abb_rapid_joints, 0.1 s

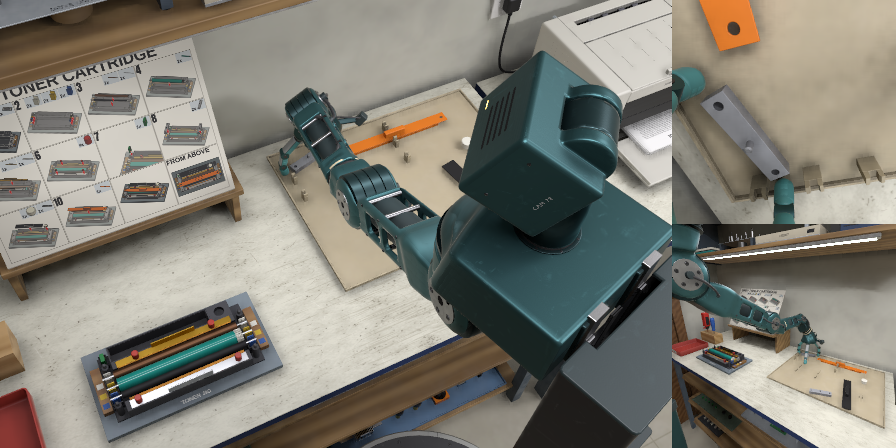R joints 19 55 34 -29 -59 -131, 644 -244 22, 0 0 -100, -51 86 0, 148, tips 0 -70 153, 99 57 134, -62 36 153. Torso joints 611. Base. Camera -147 478 1252, 42 -42 -80, -68 -73 3
MoveAbsJ [19.0,54.5,33.7,-29.3,-59.1,-131.0], vmax, fine, tool0;
g_MoveTo 147.8;
Set_thumb [0.0,-69.8,152.7];
Set_index [99.4,57.4,133.9];
Set_middle [-61.5,35.5,152.6];
Set_torso [611.0];
Set_base [0.0,0.0,0.0];

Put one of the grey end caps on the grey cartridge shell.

MoveAbsJ [19.2,54.7,33.4,-28.7,-59.0,-131.2], vmax, fine, tool0;
g_MoveTo 141.0;
Set_thumb [0.0,-61.8,152.7];
Set_index [99.3,57.5,134.1];
Set_middle [-51.5,29.5,152.6];
